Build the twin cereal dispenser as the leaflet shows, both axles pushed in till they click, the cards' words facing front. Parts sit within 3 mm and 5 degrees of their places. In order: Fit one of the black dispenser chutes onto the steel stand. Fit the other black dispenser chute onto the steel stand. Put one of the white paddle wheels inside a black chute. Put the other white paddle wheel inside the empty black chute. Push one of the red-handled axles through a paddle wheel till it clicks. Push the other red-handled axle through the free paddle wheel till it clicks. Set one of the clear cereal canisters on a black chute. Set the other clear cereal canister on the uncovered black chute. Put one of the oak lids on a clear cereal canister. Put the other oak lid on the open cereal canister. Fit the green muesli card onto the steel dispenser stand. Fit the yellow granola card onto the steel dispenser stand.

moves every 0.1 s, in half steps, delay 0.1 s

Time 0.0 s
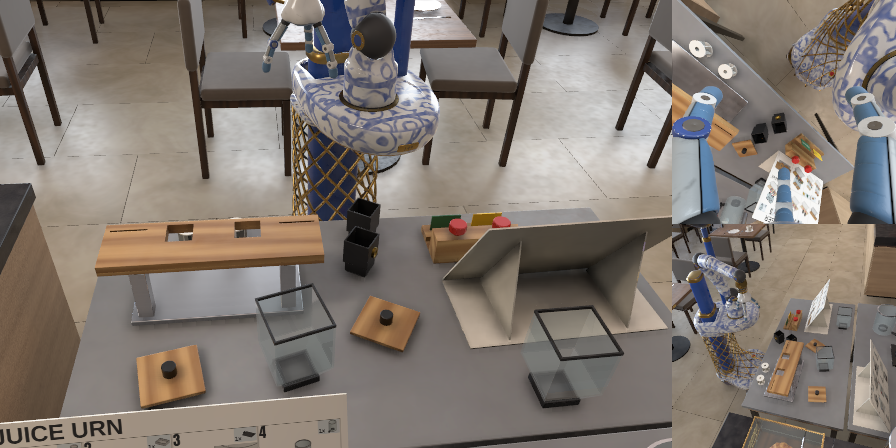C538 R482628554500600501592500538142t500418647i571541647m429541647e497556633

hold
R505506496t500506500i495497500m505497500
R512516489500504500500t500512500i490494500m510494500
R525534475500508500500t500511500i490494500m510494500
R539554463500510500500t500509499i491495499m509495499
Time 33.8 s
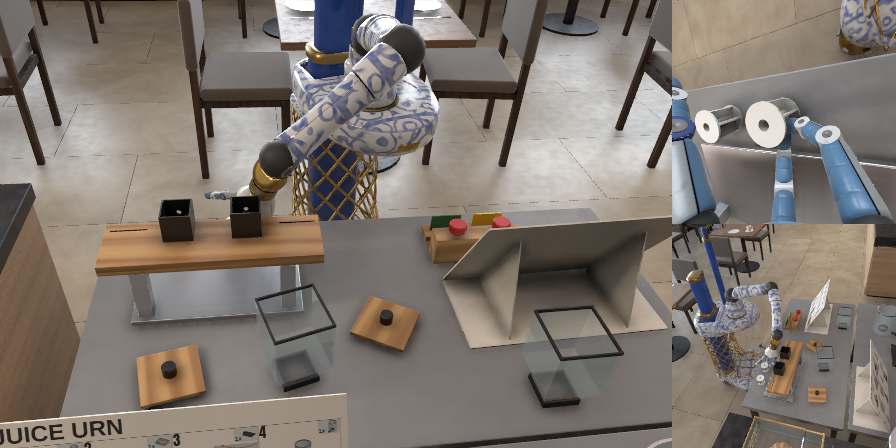C538 R449710513463590524576544451067t500390630i507504646m493504646e532609532

R481404478472512496500
R474392470459518493500e471406543
R470386462453522489500e462408549
R469386459452522486500e457416553
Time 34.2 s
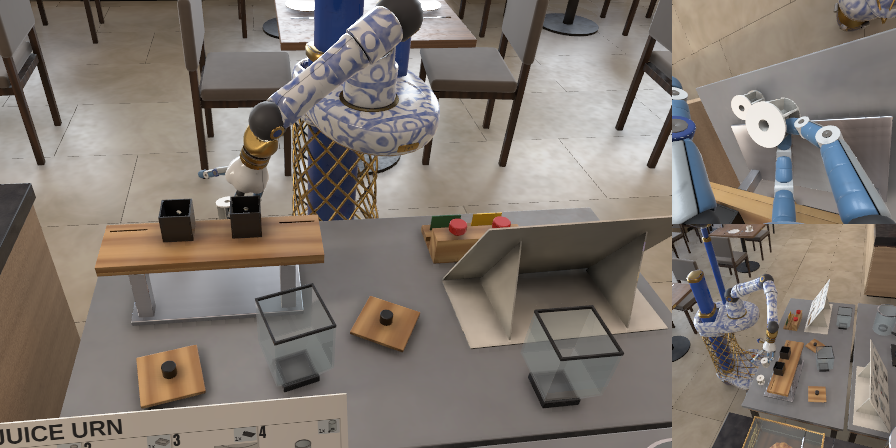C538 R445691508467594509572531438067t500390630i507504646m493504646e528593538

R466386460451524481500e451426556
R466390460450524478500
R464398456448526474500
R463408451446526469500
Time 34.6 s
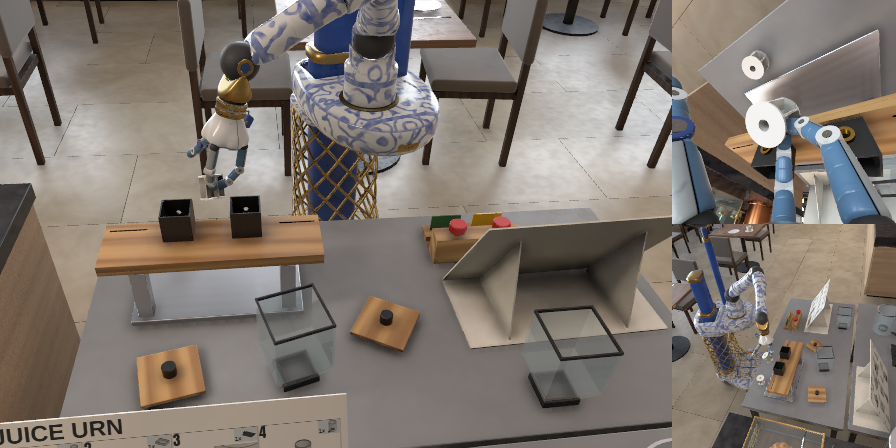C538 R439668499478595479561497421067t500390630i507504646m493504646e518577550

R461428450447526464500
R461450450446524462500
R461470450448522458500e424516512
R461484452450520455500e422530503
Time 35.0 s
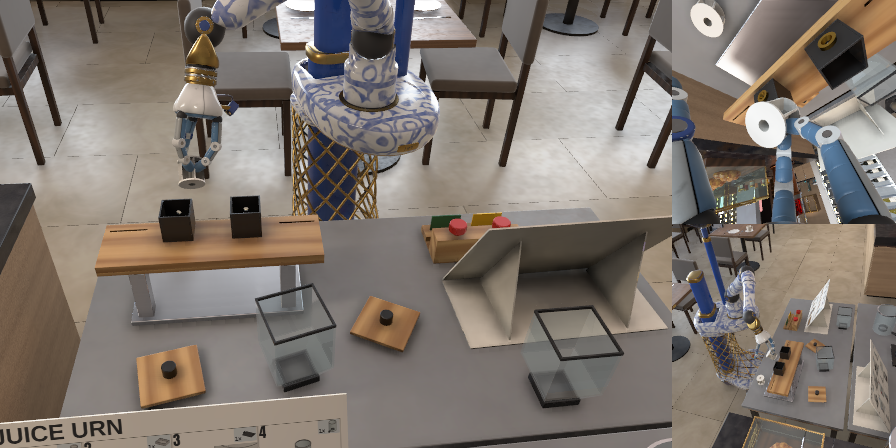C538 R432652487493585448539454420067t500390630i507504646m493504646e504573557

R465498457456516458500
R472506466464512463500
R483518478479506477500
R494526491489502491500
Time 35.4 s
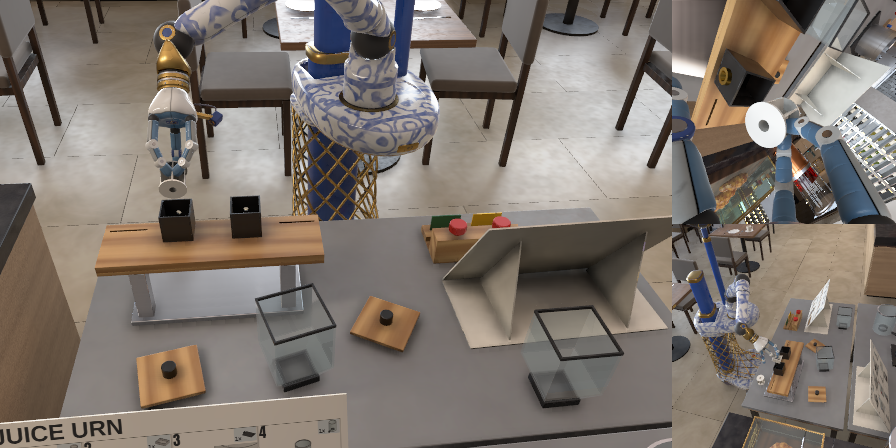C538 R425650478507565425511424435067t500390630i506504646m493504646e489580557

R501520498
hold
hold
hold
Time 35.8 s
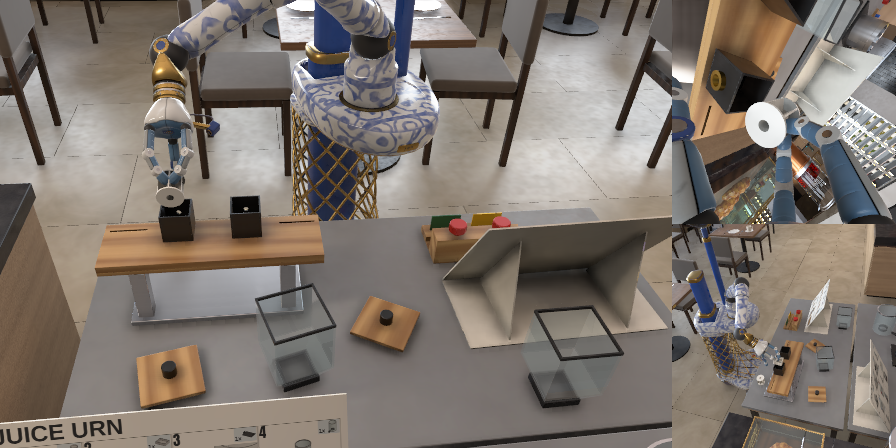C538 R424653476509561422508421439067t500390630i506504646m493504646e486582557

hold
R500500500
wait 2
R500502500
R501504498503500499500
R501504498
R501506498504502500500
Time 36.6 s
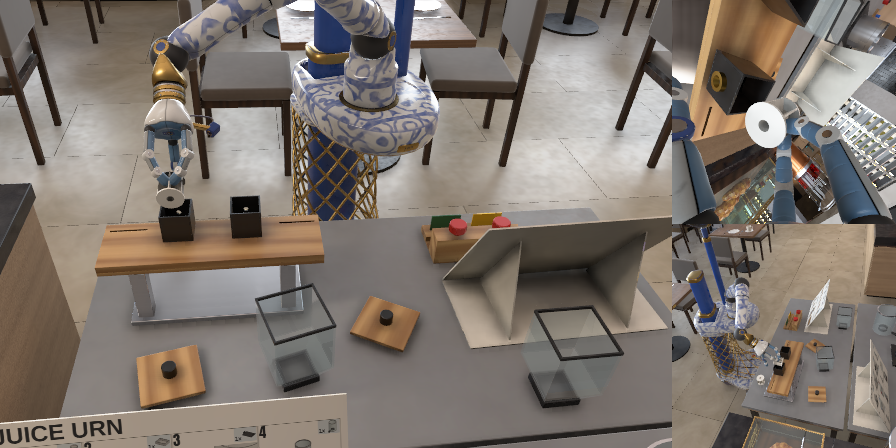C538 R424654476509562422507421438067t500390630i506504646m493504646e486582557

R501508498504502500500
R501510498
R500510500502500501500
R500512500
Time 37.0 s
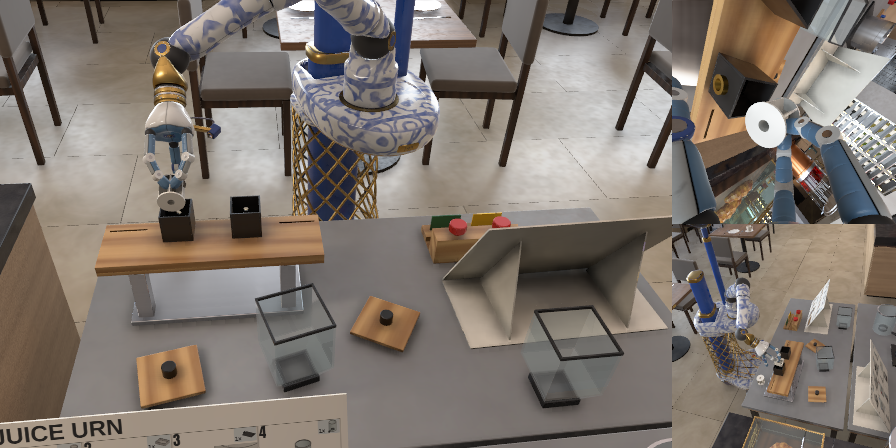C538 R424655476508564423507423437067t500390630i506504646m493504646e487583556

R500512500
R500512500
R500510500
R502508497
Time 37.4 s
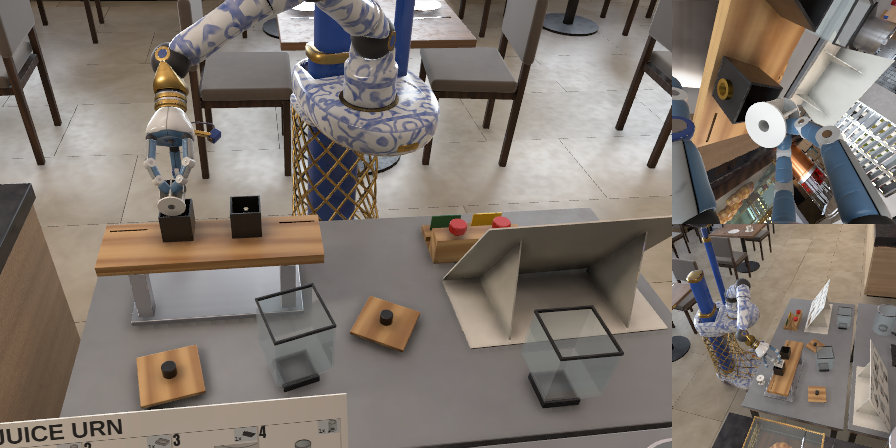C538 R424658476508564424507423436067t500390630i506504646m493504646e486584555

R500506496498500499500
R501506494496500500500
R500506496494500499500
R500506500491502499500
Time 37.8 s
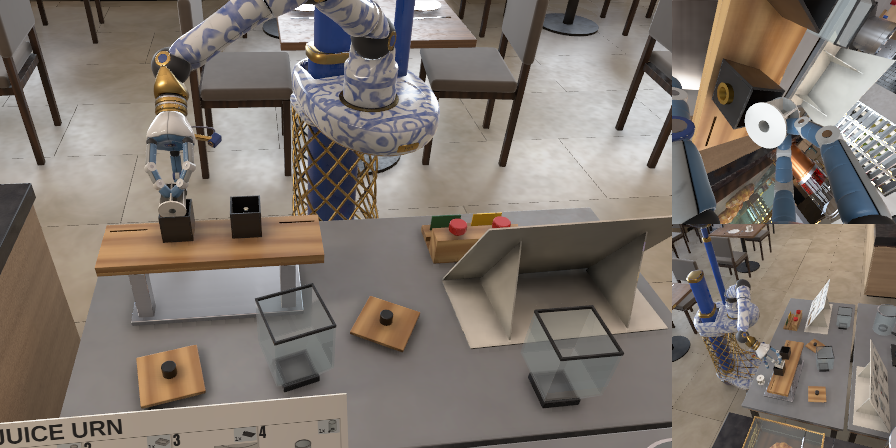C538 R424659475508563423507422437067t500390630i506504646m493504646e486585555

R500508504488500500500
R500510507487500499500
R497510508485500498500
R499508506487500499500
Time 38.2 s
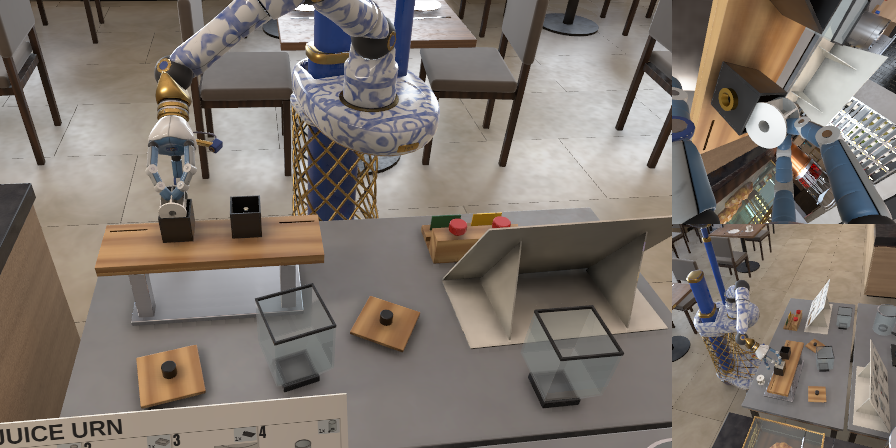C538 R424661475509556417506417445067t500390630i506504646m493504646e483586556

R499508506491500499500
R501510506494500499500
R500510504494500499500
R500510504494500499500
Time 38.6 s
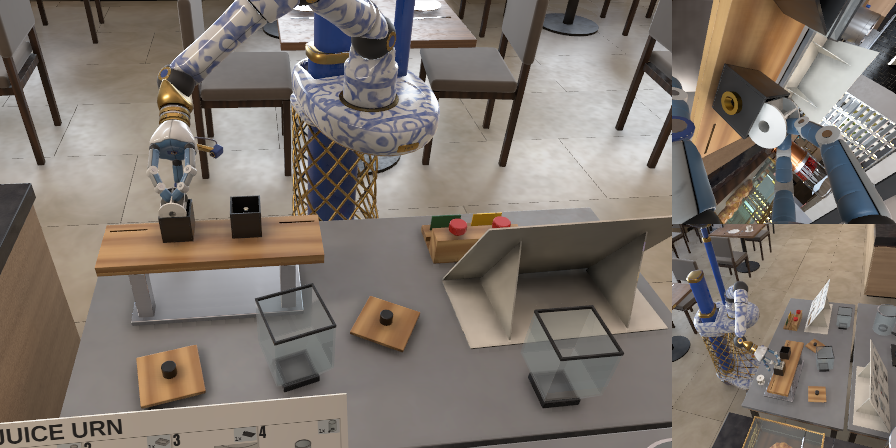C538 R424663476509550414505413450067t500390630i506504646m493504646e481587557

R500510504494500499500
R500510504
R501510503
R500512500
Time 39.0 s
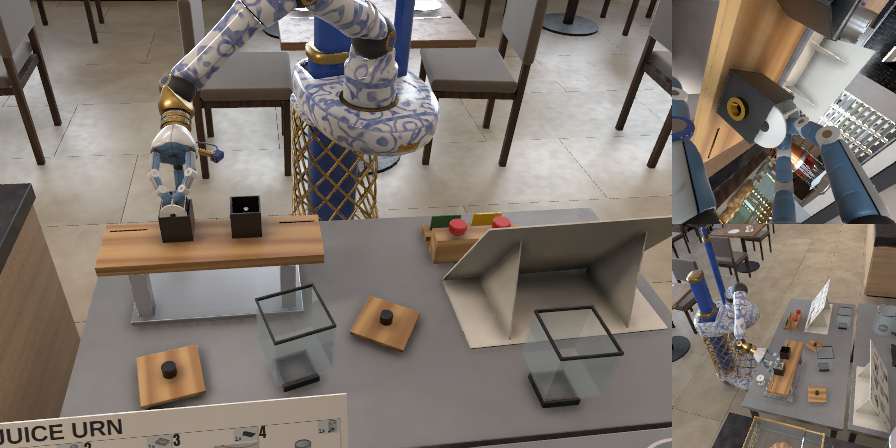C538 R424665477509547412504412453067t500390630i507504646m493504646e480588557

R500512500
R499510502
R501510503
R500512500
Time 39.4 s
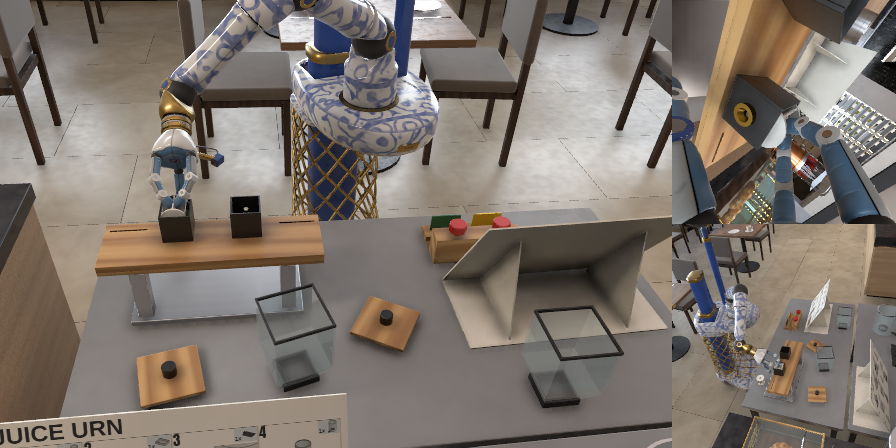C538 R424668477509547412504412453067t500390630i506504646m493504646e479589556

R500512500
R500510500
R500510500
R500510500
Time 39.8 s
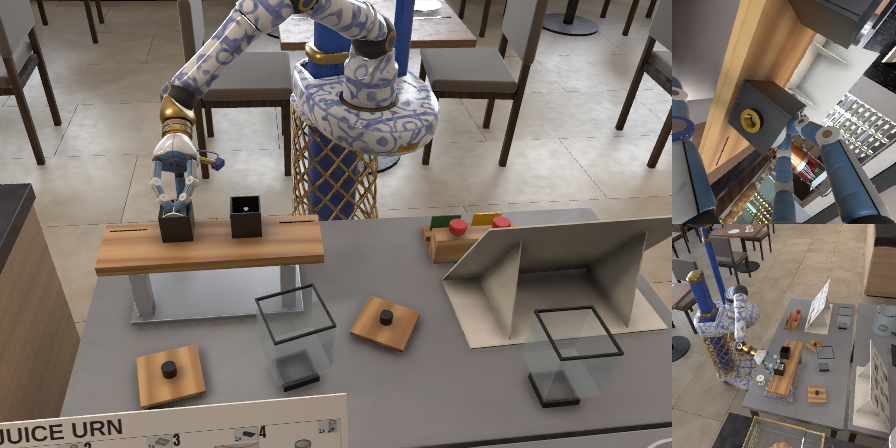C538 R424670477509547412504412453067t500390630i506504646m493504646e478590556

R500508500
R500506500
R500504500
hold
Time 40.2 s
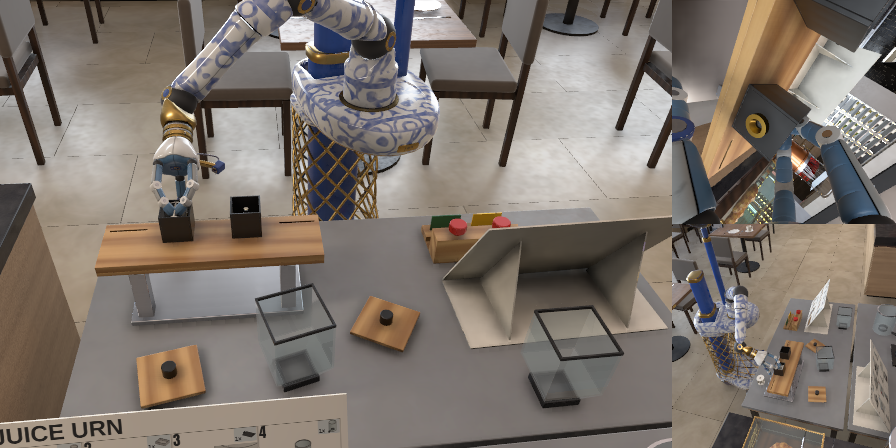C538 R424672477509547412504412453067t500390630i507504646m494504646e478591556

R500502500
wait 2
Ri504502500m496502500
hold
Ri505502500m495502500
Ri505502500m495501500
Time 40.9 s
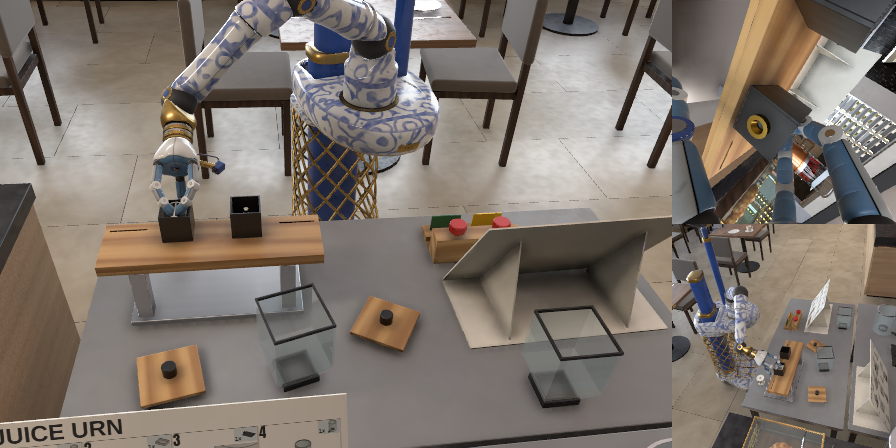C538 R424672477509547412505412453071t500390630i509506646m492506646e478591556

Ri505501500m494500500
Ri505501500m494499500
hold
hold
hold
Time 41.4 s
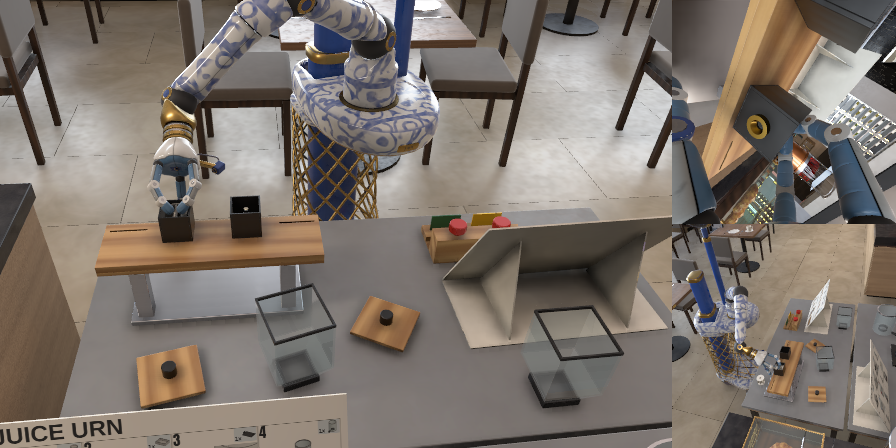C538 R424672477509547412504412453075t500390630i512508645m490508644e478591556

R500488500
R500472500
R500452500i500500501m499502502
R502440504501500498500t500499499i499500501m500502501
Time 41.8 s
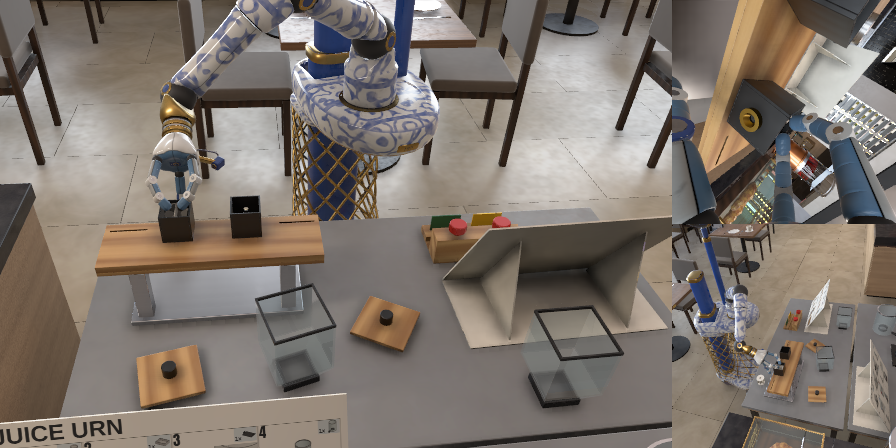C538 R424667477509547412504412453078t500390630i514508646m486507646e479588557

R510450522506506483500
R511476524507506481500
R504494512
hold
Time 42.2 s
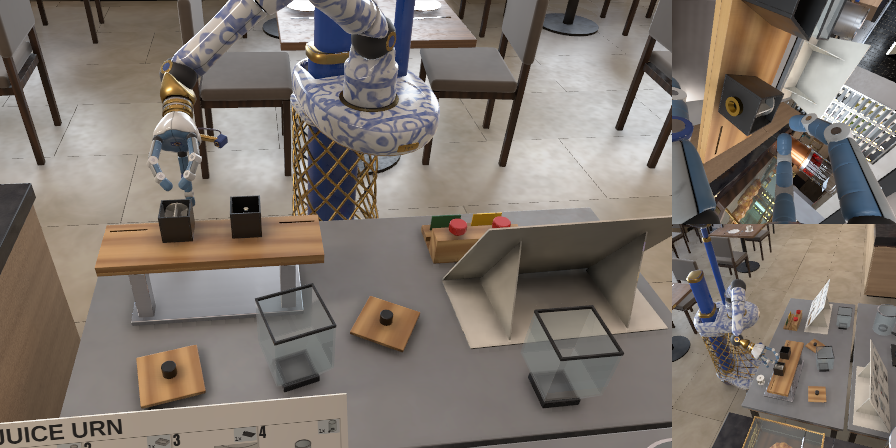C538 R426660481511549414495414450078t500389629i513508646m487508646e481583560

R500500500500500500500
R504496509501504494500
R507492519504506486500
R513500539510514469500
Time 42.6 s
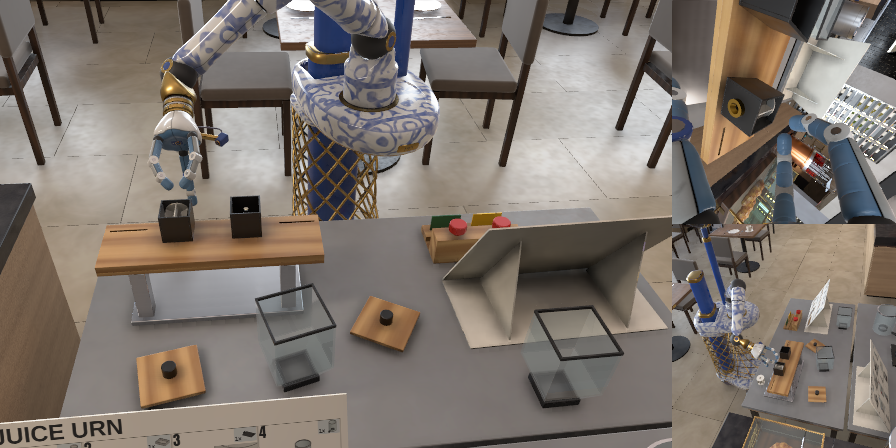C538 R426660482511550414492414449078t500389629i513508646m487508646e482583560

R520516562519522451500
R522528570523526441500
R519534568525528440500
R513538562528530440500
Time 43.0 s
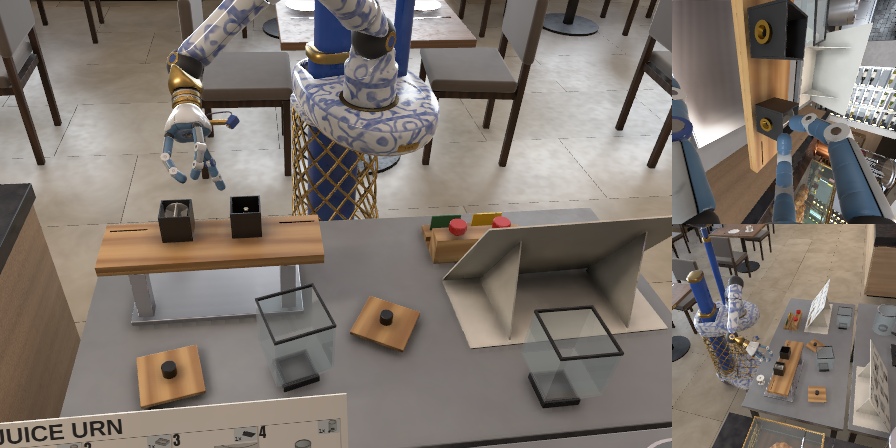C538 R430664495515556419455431444078t500389629i513508646m487508646e482579564

R511538559528532440500
R504538554529534443500
R500538549530534445500
R497540543531536446500e487524487
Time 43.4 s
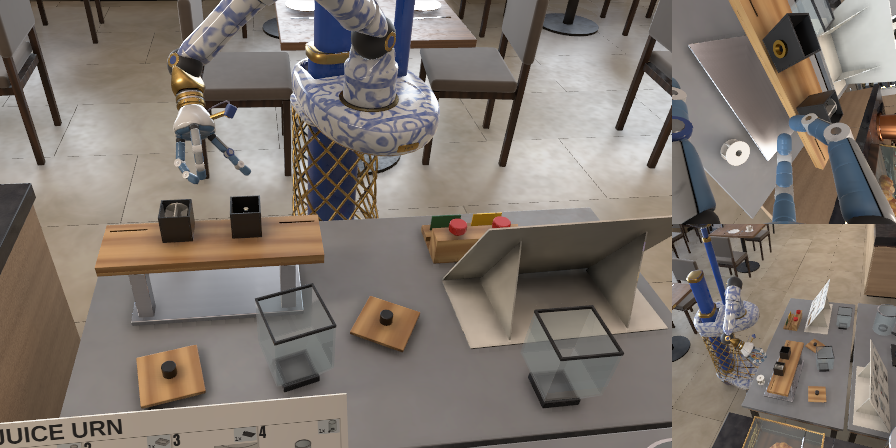C538 R432672507522564426419469449078t500389629i513508646m487508646e480579565

R491540537533536447500
R487538532534538450500
R482538529535540451500
R477538521534542453500
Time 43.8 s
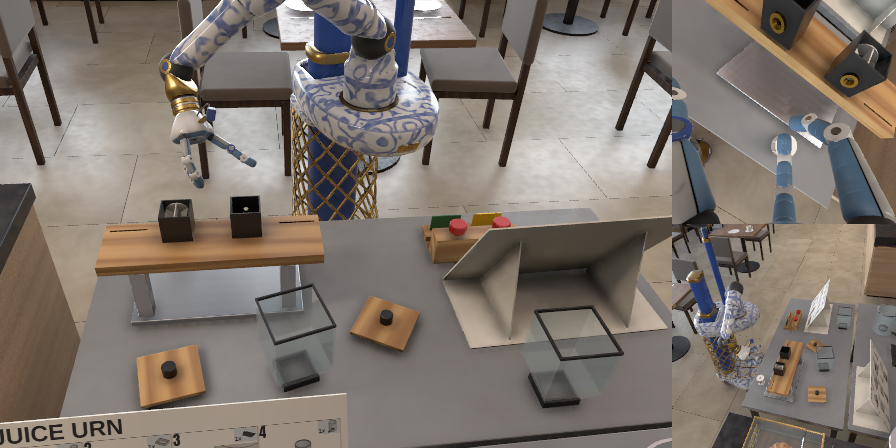C538 R429681516529572437404518477078t500389629i513508646m487508646e476586562

R473538516536542454500
R466538512537544457500
R462538507537544460500
R461538502538544462500
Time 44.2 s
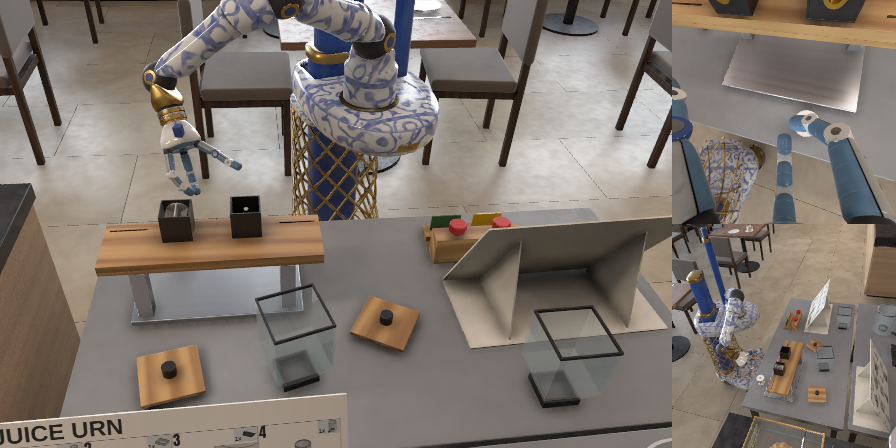C538 R424688519534577446412546510078t500389629i513508646m487508646e471594559

R457536497537546464500
R457536494535544467500
R458534492531538472500
R471534494522526483500
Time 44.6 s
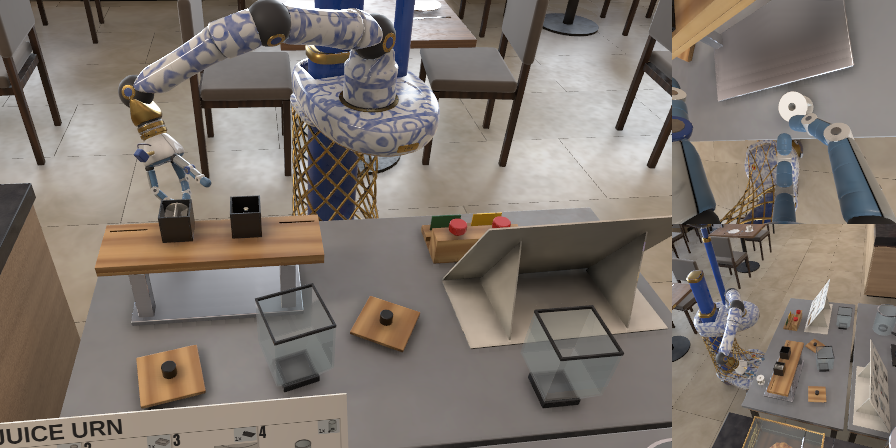C538 R414697518540581457438558553078t500389629i513508646m487508646e462613559

R486532496509514494500
R495520497
R498508499
R500500500500500500500
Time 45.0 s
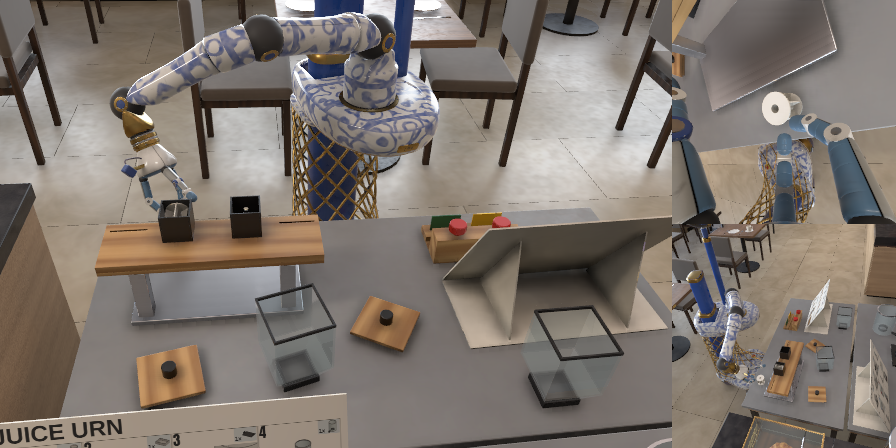C538 R412702518540582458443558559078t500389629i513508646m487508646e460617559

hold
hold
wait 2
R501512498
R505528496502498501500e504520490
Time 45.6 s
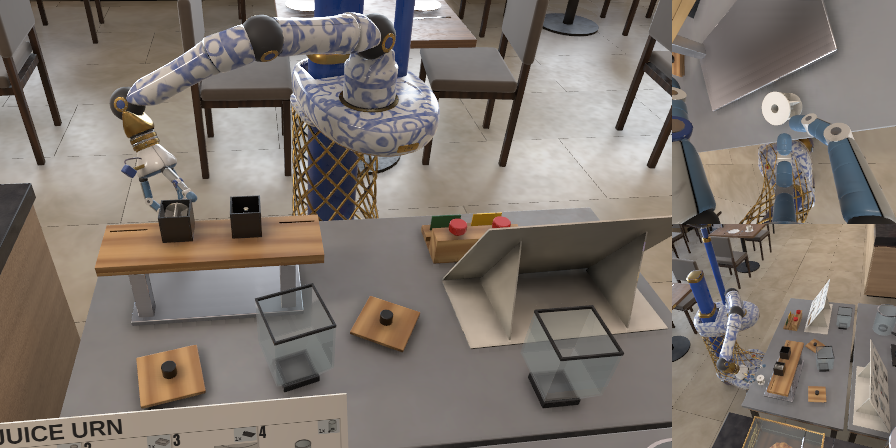C538 R412702518540582459444558559078t500389629i513508646m487508646e460618559

R507544493
R511552490
R513542487
R515524483
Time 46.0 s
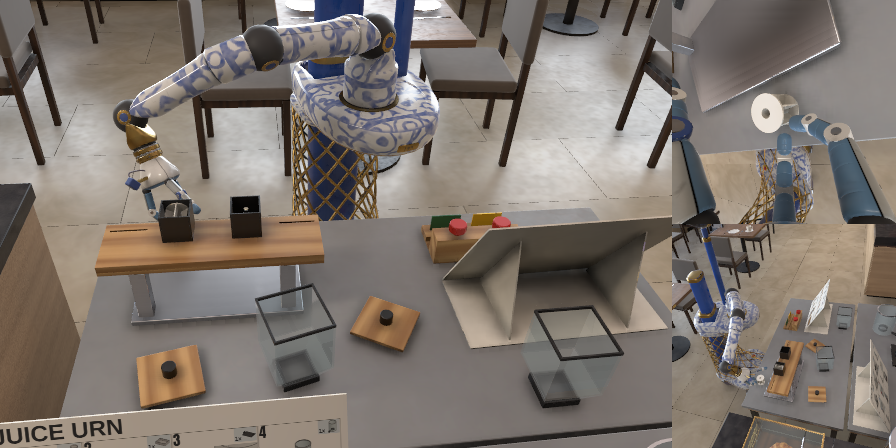C538 R414710517540582460443557559078t500389629i513508646m487508646e460623558

R512510489
R505502496
hold
hold
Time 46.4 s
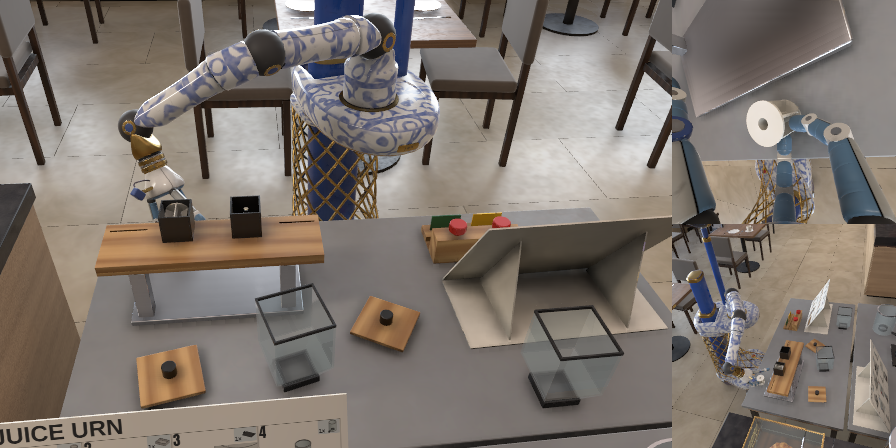C538 R416714514540582460443557559078t500389629i513508646m487508646e461624556

Ri495497499m505497500
hold
Ri495497499m505496499
Ri494496499m506496498
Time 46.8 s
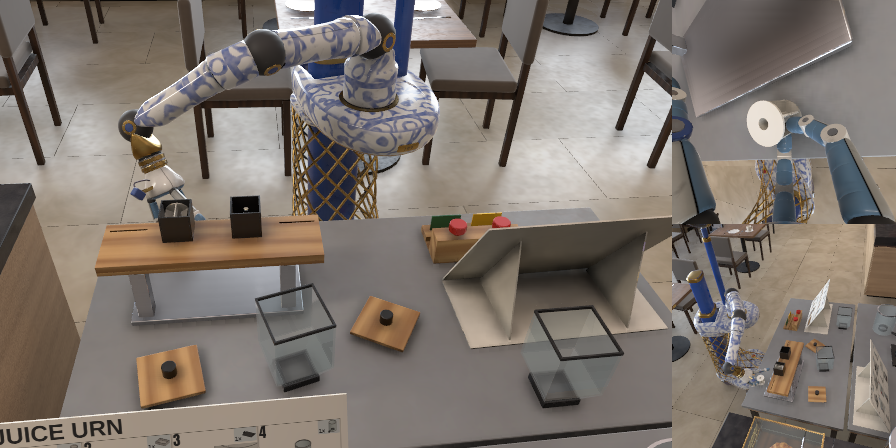C538 R416714514540582460443557559073t500389629i509506646m490506646e461624556

Ri495497499
Ri494497498m507496497
Ri492497496m508497496
Ri490497495m509497496
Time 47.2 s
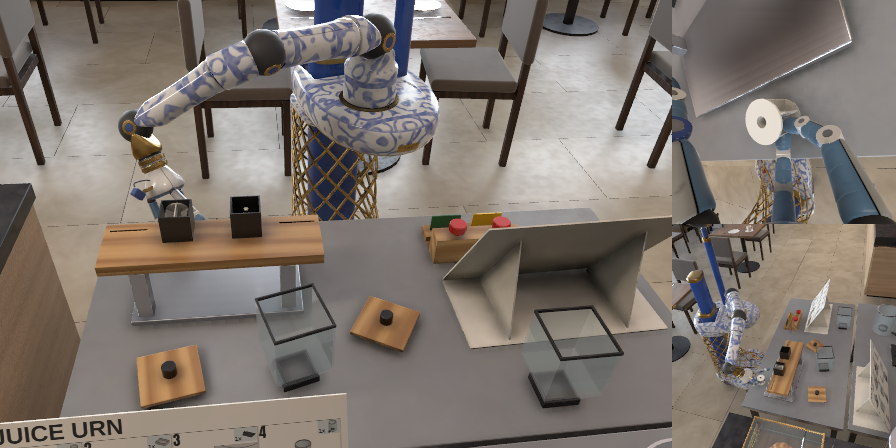C538 R416714514540582460443557559068t500389629i507503646m492503646e461624556

Ri489498494m511499495
Ri488499494m512500494
Ri487501494m513501494
hold
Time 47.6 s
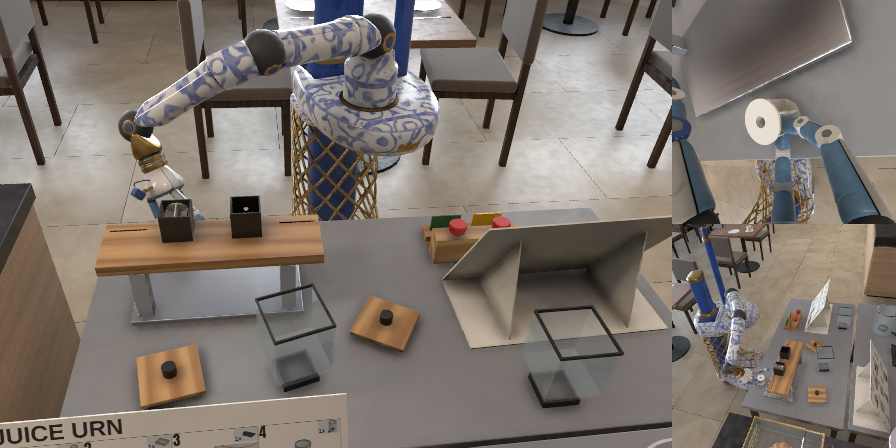C538 R416714514540582460443557559067t500389629i506502645m493503646e461624556

R500498500
R500488500
R500472500499500502500
R505448496495494504500
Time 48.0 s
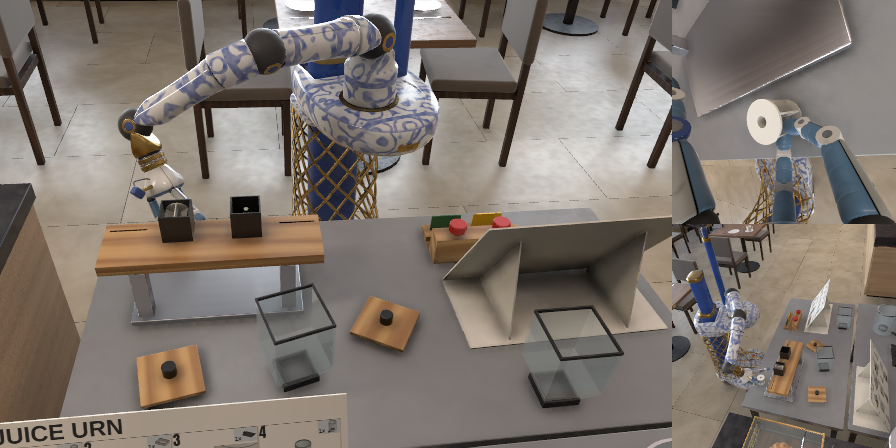C538 R416711514540582459443557559068t500389629i506504646m493504646e461622556

R508426491491486511500
R514412481482470522500
R520406472474458531500e538428488
R522404469470452533500
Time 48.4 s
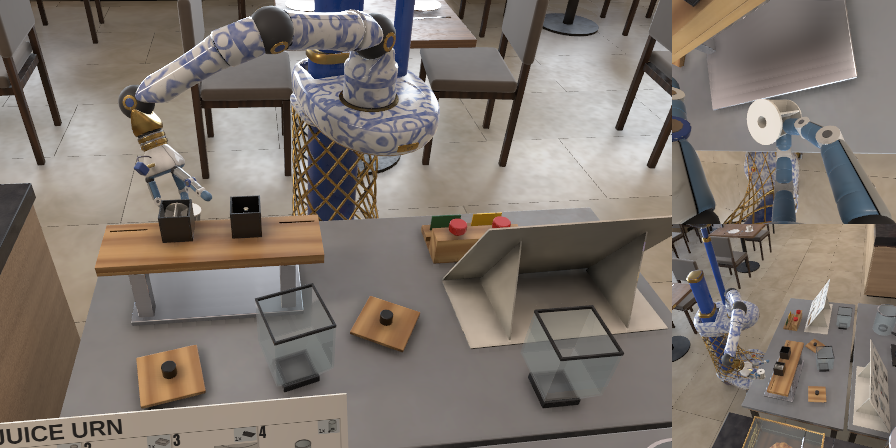C538 R418694510536582456425553539068t500389629i506504646m493504646e468607555

R523402467471450536500
R523402467471450539500
R525406468471450539500
R525410468474450538500
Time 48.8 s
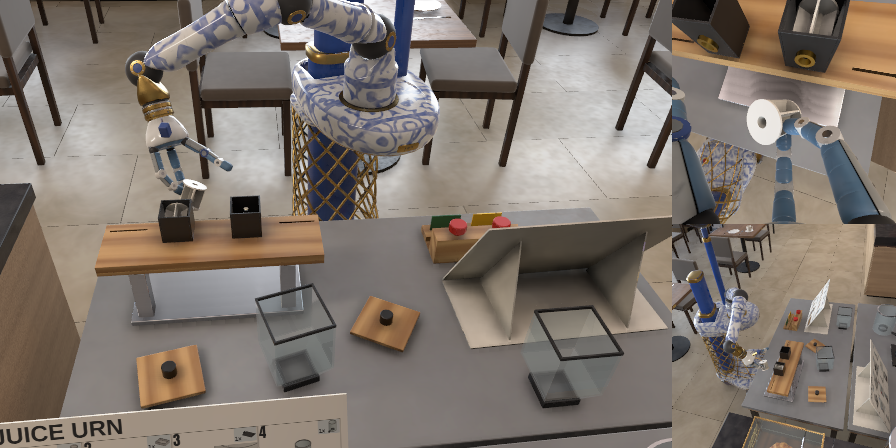C538 R422676504531582451407536502068t500389629i506504646m493504646e475596555

R522416469476452539500
R520430472478458536500
R517446477482466529500
R512466484487476520500e520482503
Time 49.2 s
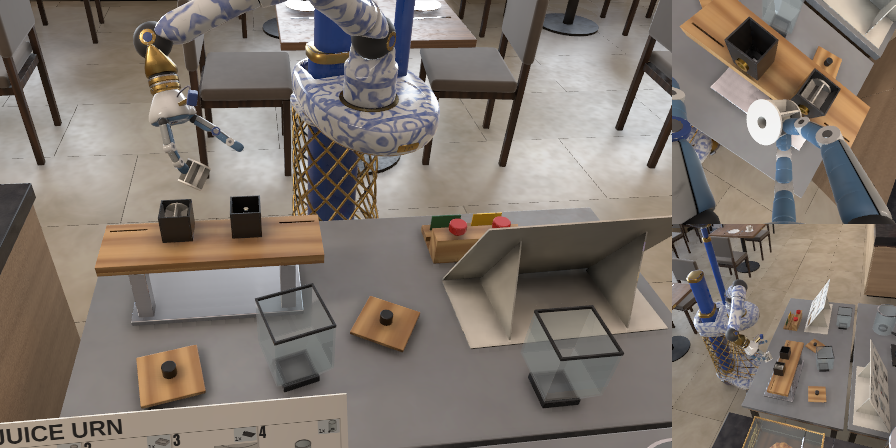C538 R427659498526580446406508467068t500389629i506504646m493504646e482584558

R508480491493484512500
R503490495496492507500
hold
hold
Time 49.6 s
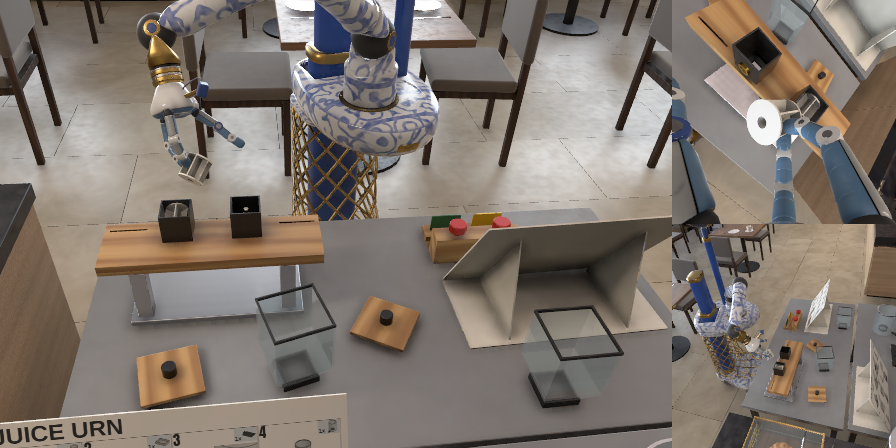C538 R428656496524580445410498457068t500389629i506504646m493504646e485581559

R500498500
R500490500e501490498
R500474500e501474498
R500458500e500460500
R500450500e501454503
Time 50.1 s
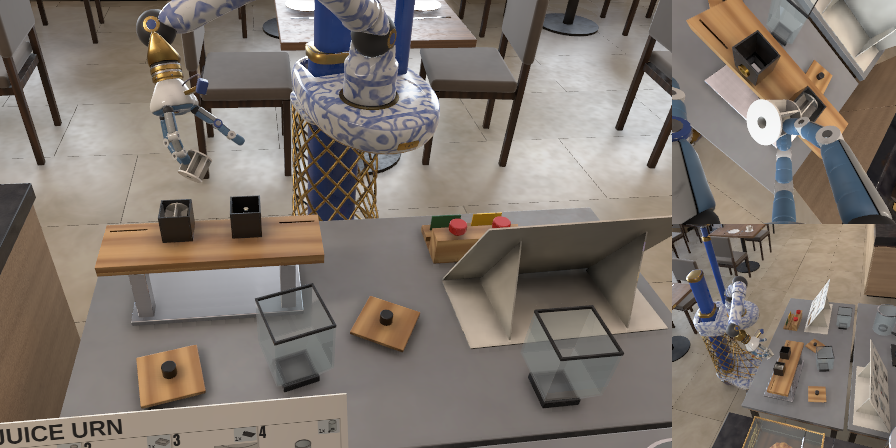C538 R428653496524579444410498457068t500389629i506504646m493504646e485579559

R500448500e501454503
R500452500e502456501
R500464500e499460497
R500482500e499474497
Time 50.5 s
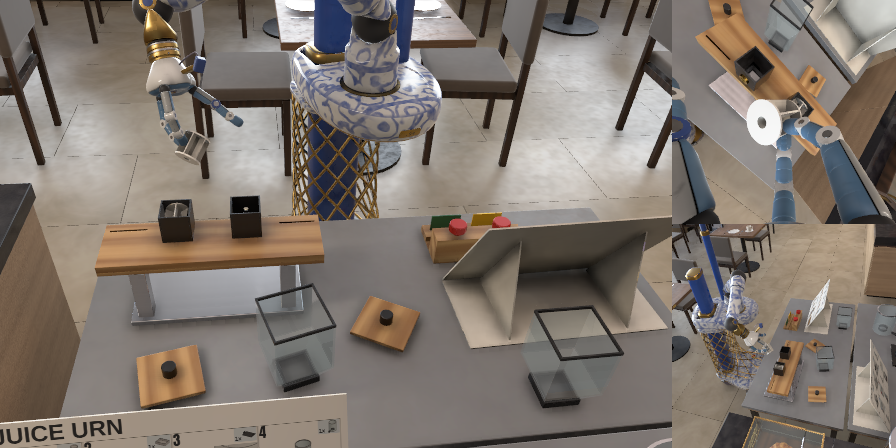C538 R428641496524579444410498457068t500389629i506504646m493504646e485567559

hold
hold
hold
hold
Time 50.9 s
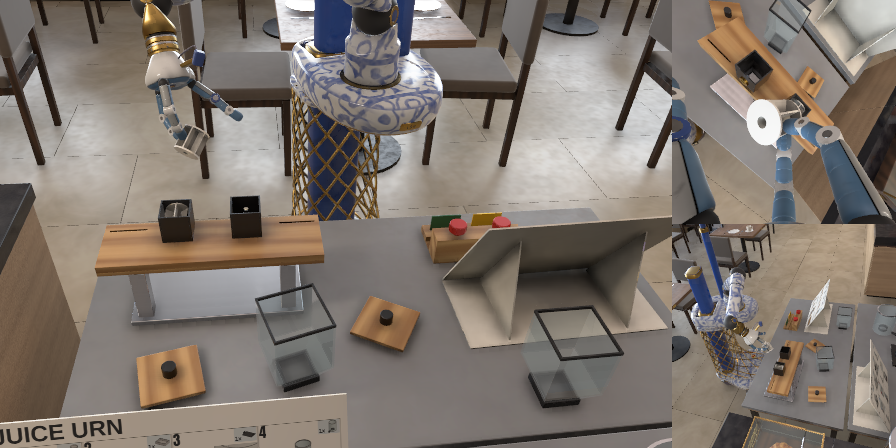C538 R428640496524579444410498457068t500389629i506504646m493504646e485566559

hold
B502507500
B506521500
B509534499
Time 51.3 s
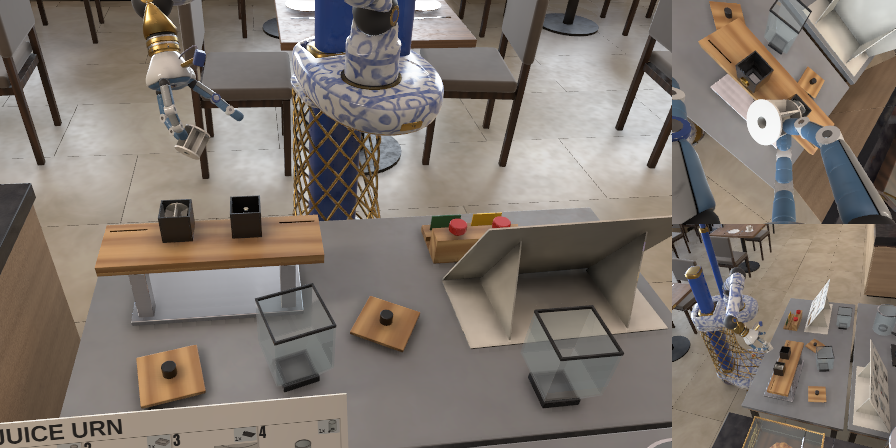C538 R429640496525579445410498457068t500389629i506504646m493504646e486566559

B510538499
B509532500
B506519500
hold
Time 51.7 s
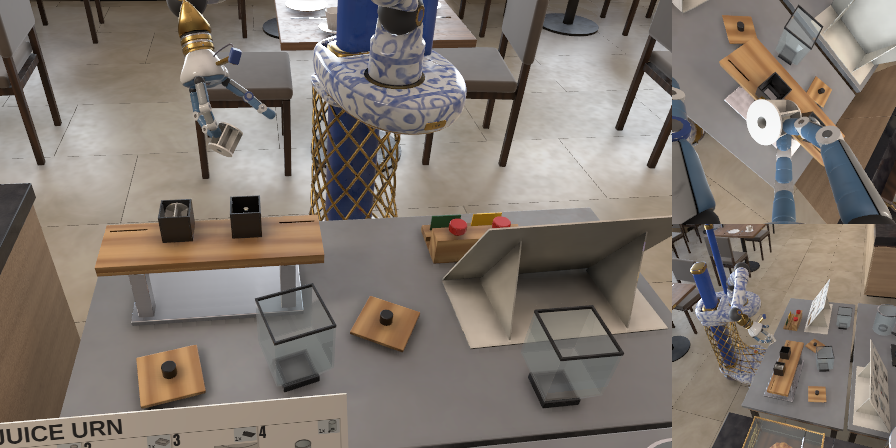C538 R445640498524579444410498457068t500389629i506504646m493504646e501566561

hold
hold
hold
hold
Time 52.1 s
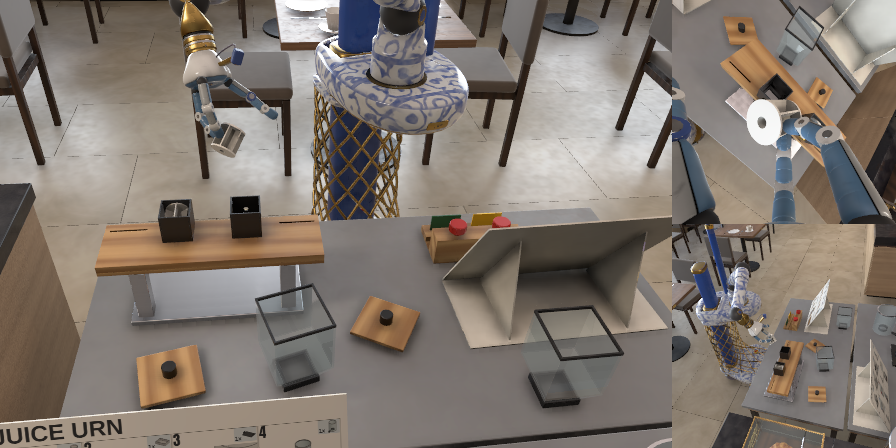C538 R445640498524579444410498457068t500389629i506504646m493504646e502566561

hold
R502500497498496503500
R506502494495490508500
R509506489491482518500
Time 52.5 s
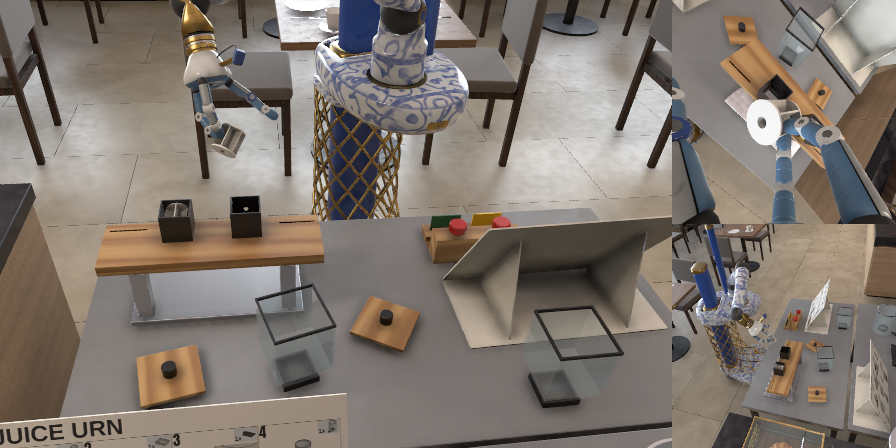C538 R445640498524579444411496456068t500389629i506504646m493504646e502566561

R512510484489474526500
R518512476484466533500
R520514472483460539500
R521514471482458543500
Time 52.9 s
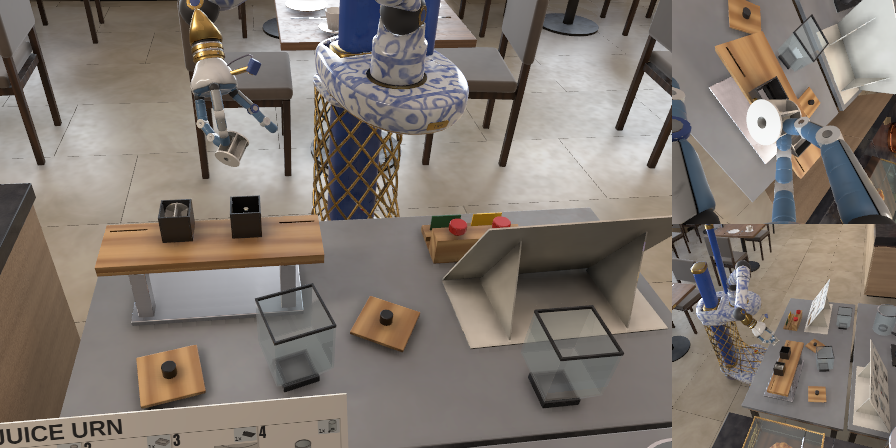C538 R448643493521578441425474439068t500389629i506504646m493504646e504564561

R521514471481458545500
R521516471483456546500
R521516471485456547500
R521514471485458547500
